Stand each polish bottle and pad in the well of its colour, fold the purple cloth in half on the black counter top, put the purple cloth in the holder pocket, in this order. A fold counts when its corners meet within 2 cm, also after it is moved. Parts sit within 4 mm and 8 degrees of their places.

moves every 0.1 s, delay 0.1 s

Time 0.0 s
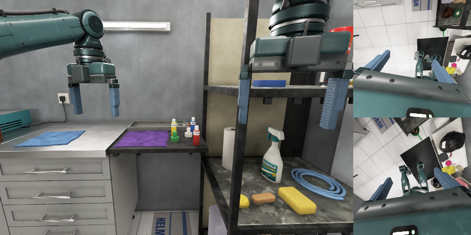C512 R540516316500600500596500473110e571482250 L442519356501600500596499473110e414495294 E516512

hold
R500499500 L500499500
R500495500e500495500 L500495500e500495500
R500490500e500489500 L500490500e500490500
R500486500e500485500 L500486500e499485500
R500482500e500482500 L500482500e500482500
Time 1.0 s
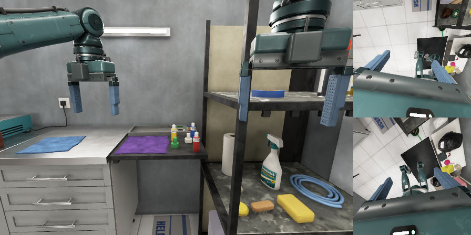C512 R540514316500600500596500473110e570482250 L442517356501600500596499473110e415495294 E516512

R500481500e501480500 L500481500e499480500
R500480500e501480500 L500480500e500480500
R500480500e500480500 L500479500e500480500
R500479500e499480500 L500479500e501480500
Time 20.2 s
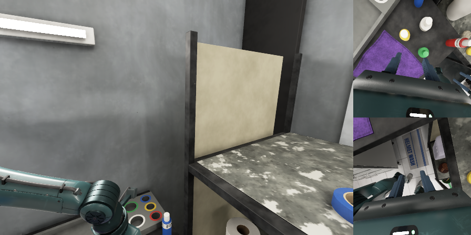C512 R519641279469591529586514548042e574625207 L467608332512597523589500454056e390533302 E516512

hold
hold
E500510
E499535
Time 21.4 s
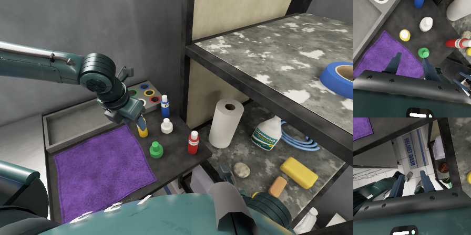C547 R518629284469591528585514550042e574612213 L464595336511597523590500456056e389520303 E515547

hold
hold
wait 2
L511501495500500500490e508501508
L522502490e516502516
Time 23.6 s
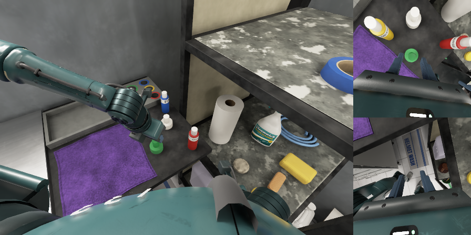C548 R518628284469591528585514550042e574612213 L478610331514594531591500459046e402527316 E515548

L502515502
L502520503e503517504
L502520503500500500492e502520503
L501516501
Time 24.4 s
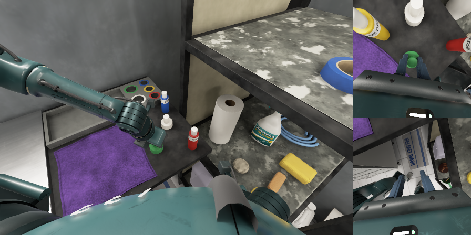C548 R518629284469591528585514550042e574612213 L479621332514594531591500459023e404536318 E515548

hold
L500501500500500500495
hold
L500499500
L500488501
L499473502
L498460505
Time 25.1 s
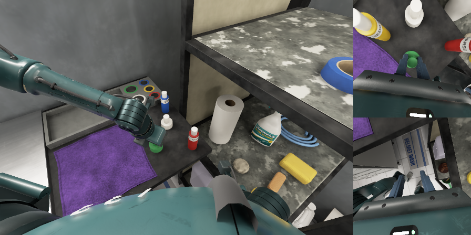C548 R518629284469591528585514550042e574612213 L479617333514594531591500459023e404535318 E515548

L496452511e488473489
L491452519e484474485
L487458527e484482484
L483467536e486490486
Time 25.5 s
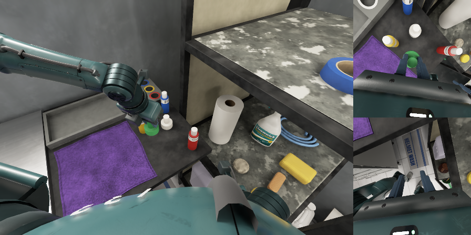C548 R518629284469591528585514551042e574612213 L476597339514594531591500459023e398524313 E515548

L480476543
L478487547
L476495549
L476502549
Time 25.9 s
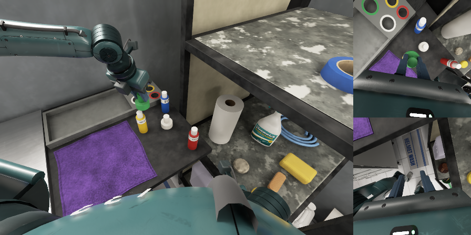C548 R518628284469591528585514550042e574612213 L466588357514594530591500459023e393522308 E515548

L476506549e505502505
L476508549
L476509548
L476511547501500501500
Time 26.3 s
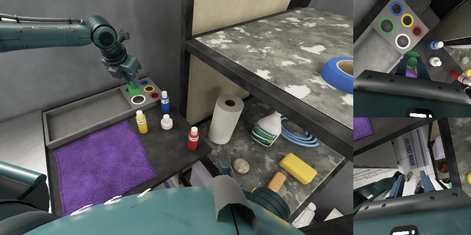C548 R518628284469591528585514550042e574612213 L457590376514594530591499459023e394524310 E515548

L477513547
L478516547
L478521545
L481526539
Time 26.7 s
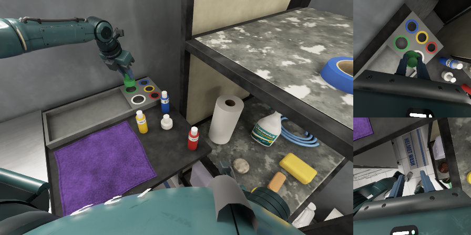C548 R518628284469591528585514550042e574612213 L445596399514594530591499459023e402529316 E515548

L485530531
L491528519
L497522508501500501500e512511504
L500513502
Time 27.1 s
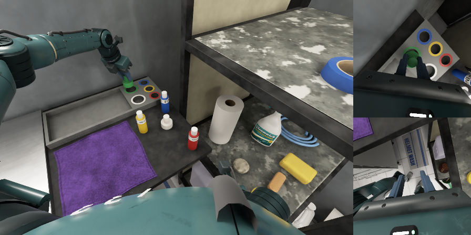C548 R518629284469591528585514550042e574612213 L439608411514594530591499459023e413539322 E515548

L500505500
hold
hold
L503505499
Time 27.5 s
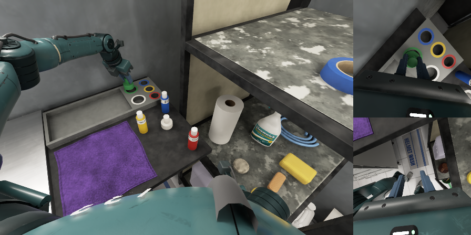C548 R518629284469591528585514550042e574612213 L439611411514594531591500459023e414541323 E515548

L506509499
L505510500
L502510500
L500512499
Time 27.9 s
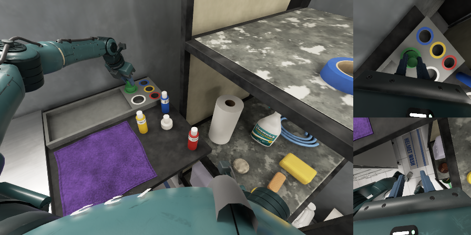C548 R518629284469591528585514550042e574612213 L441615411514594531591500459023e415542323 E515548

L499512500
L500510500
L500507500
L500503500
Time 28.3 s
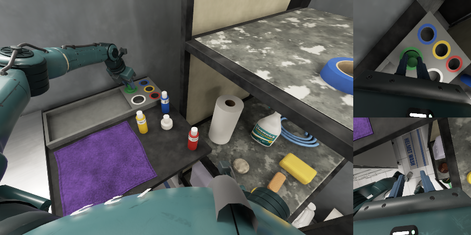C548 R518629284469591528585514550042e574612213 L441619411514594531591500459023e417546324 E515548

L500503500
L500503500500500500500
hold
L500503500500500500523
L500502500
hold
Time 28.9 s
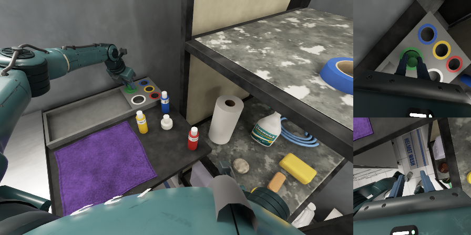C548 R518629284469591528585514551042e574612213 L440619411514594531591500459024e417546324 E515548

hold
L500499500
hold
hold
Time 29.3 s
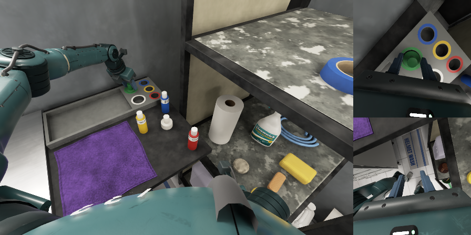C548 R518629284469591528585514550042e574612213 L441620411514594531591500459046e417546324 E515548

L500487497
L502473494
L509463489501503499500e480473493
L517461483502506498500e479472492
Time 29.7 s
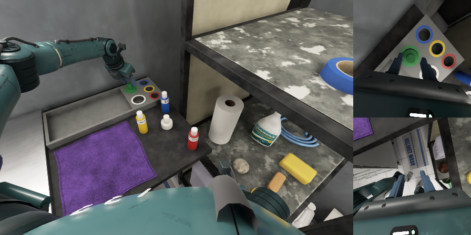C548 R518629284469591528585514551042e574612213 L442612409514594531591500458046e414542323 E515548

L522467480503511497500
L526476480504516495510
L529482480504517494500
L530485478504517495500
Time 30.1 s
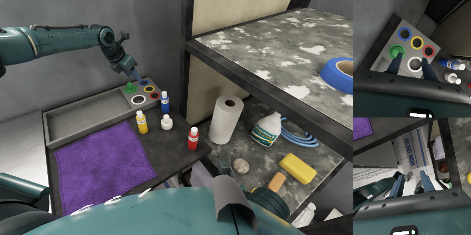C548 R518629284468591528585514551042e574612213 L452598401526591533581498442055e404533318 E515548

L531487478505517495500
L532489478505518494500e492498494
L532493477504518494500
L533494477504517495500
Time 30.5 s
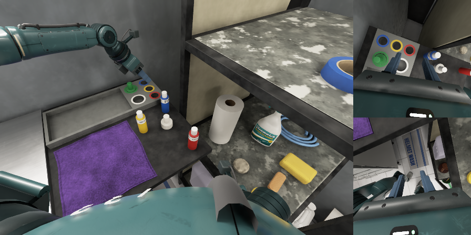C548 R518628284469591528585514551042e574611213 L466592391541586531562498422056e399532315 E515548

L534497477504515495500
L532502478504513496500
L524509485502508498500
L514514493500503499500
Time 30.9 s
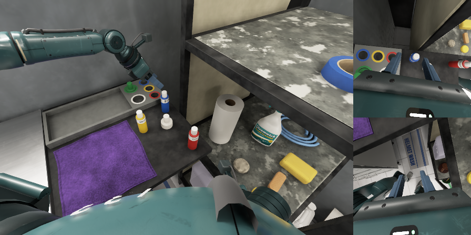C548 R518628284469591528585514550042e574612214 L480592381552581526544500410056e399534315 E515548

L506511498
L502505500
hold
hold
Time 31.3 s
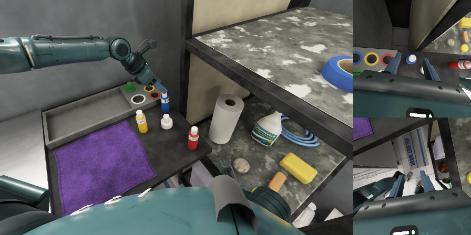C548 R518628284469591528585514550042e574612214 L483596380553581525543500410056e400536316 E515548

hold
L503509500e503500502
L506519500e506503504
L507528501
L508533501
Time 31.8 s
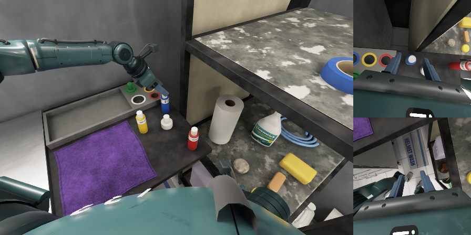C548 R518628284468591529585514550042e574612213 L484599381553581525543500410056e402537317 E515548

L507531502
L505526502501500500492
L503519502
L502513501500500500473
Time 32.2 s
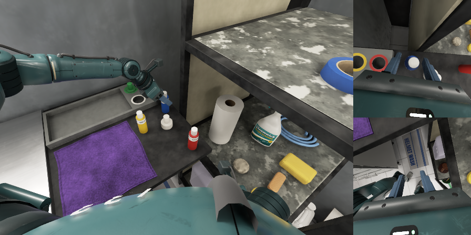C548 R518629284469591528585514550042e574612213 L487614381553581525543500410056e406544319 E515548

L501507501
L501503500
hold
hold
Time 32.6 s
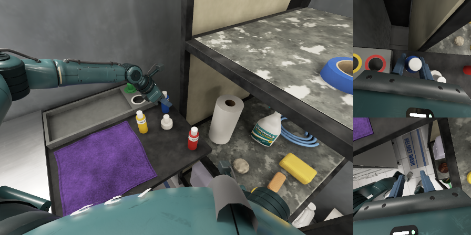C548 R518629284469591528585514550042e574612213 L488617382553581525543500410033e408546320 E515548

L499490502
L496479506500499500500e496487499
L491473514500494500500
L486476521500488500500
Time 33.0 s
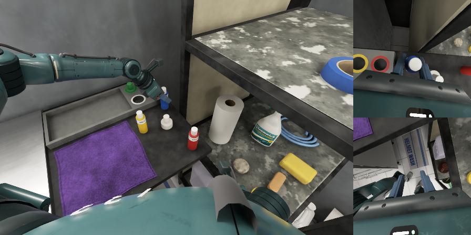C548 R518629284469591528585514550042e574612213 L486611384552581526545500411033e407543319 E515548

L484483524500484500500
L483489524500483500500
L483491525501483500500
L483493525501482500500
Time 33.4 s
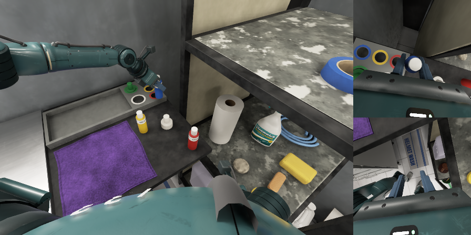C548 R518628284469591528585514550042e574612213 L479604394545581538565500424033e406538319 E515548

L483495524500482500500
L483496524500482500500e509491504
L483496524500482501500
L482496524500482501500
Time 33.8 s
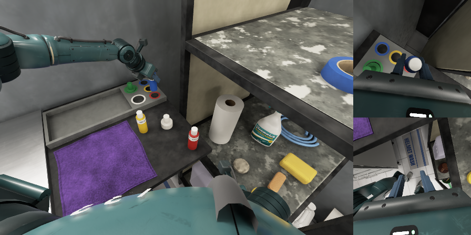C548 R518628284469591528585514550042e574612213 L471602405533581549583500445033e409535321 E515548

L482498524500483500500
L482499524501483500500
L482499523501482500500
L482501524500482500500
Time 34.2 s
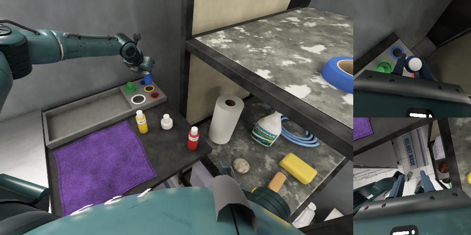C548 R518628284469591528585514550042e574612213 L464601414520581555594500466033e415534323 E515548

L481505525500484500500
L481509525500487501500
L486512519501492501500
L494514509501497500500
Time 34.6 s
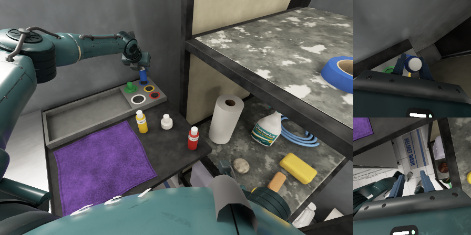C548 R518628284469591528585514550042e574612213 L456603425506581558599500490033e424538326 E515548

L498510503
L500504501
hold
hold
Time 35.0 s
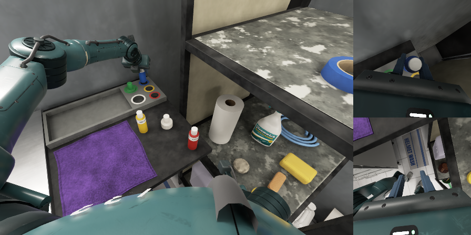C548 R518628284469591528585514550042e574612213 L454608427505581559600500492033e427542327 E515548

hold
L500502500
L501504500
L501506500
L500508500
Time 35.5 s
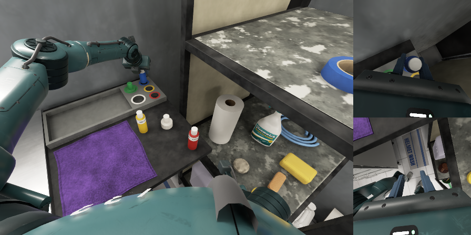C548 R518628284469591528585514550042e574612213 L454609427505581559600500492033e428543327 E515548

L500511500
L501512500
L501511500
L500507500
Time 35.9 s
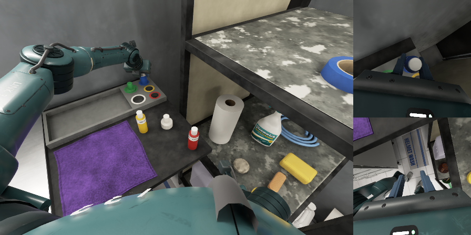C548 R518628284469591528585514550042e574612213 L454614427504581559600500492033e429546327 E515548

L500503500
L499501500
hold
hold
L500500500500500500523
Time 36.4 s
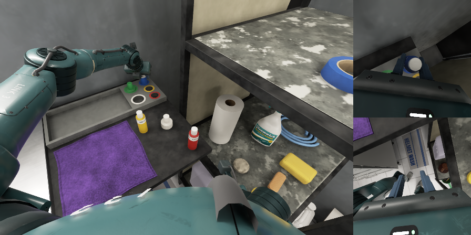C548 R518628284469591528585514550042e574612213 L454616427505581559600500492033e430548327 E515548

L500499500
Le502496501
hold
hold
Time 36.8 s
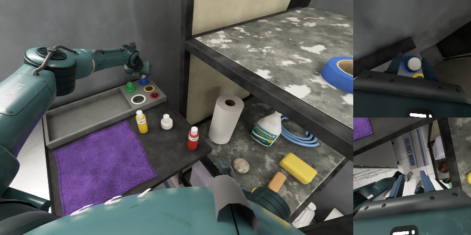C548 R518628284468591528585514550042e574612213 L454616427505581559600500492055e430547327 E515548

hold
hold
hold
L500489496
L500476492
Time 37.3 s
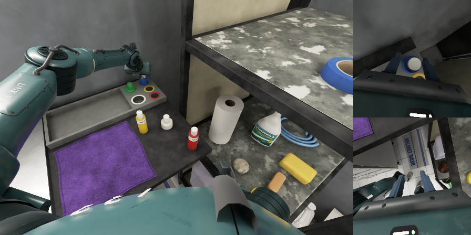C548 R518629284469591528585514550042e574612213 L454615427505581559600500492056e430547327 E515548

L500465483499500500500
L501462473498499500500
L502465464496498500500e469464488
L503471457494497500500e473468487
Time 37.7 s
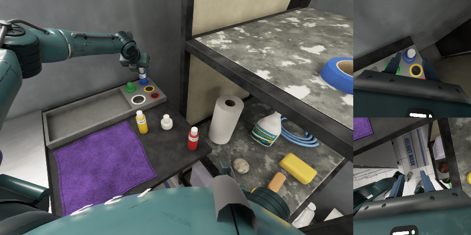C548 R518629284468591528585514551042e574612213 L455600418504582558600500493056e419535325 E515548

L504479452493496500500e475476486
L505486449493496500500e478481486
L505491447493496500500e480485486
L506494447493495500500e482489487
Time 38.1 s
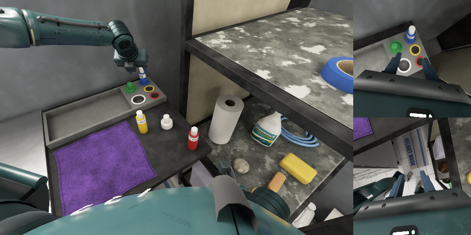C548 R518629284469591528585514551042e574612213 L457591397501586550600500499056e407523318 E515548

L506497446492495500500e484491488
L506499446492496500500e488493490
L506502446492496500500e489495491
L506504447493496500500e491497493
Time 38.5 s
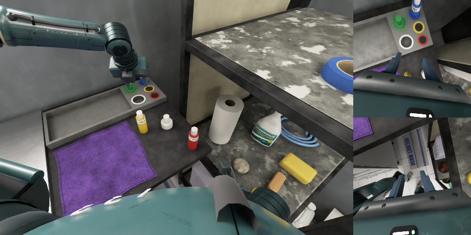C548 R518629284469591528585514551042e574612213 L460589376499590543600500504056e400518313 E515548

L506507450494497500500e494499495
L505512456495498500500
L503515472e497509500
L502515487e499515503
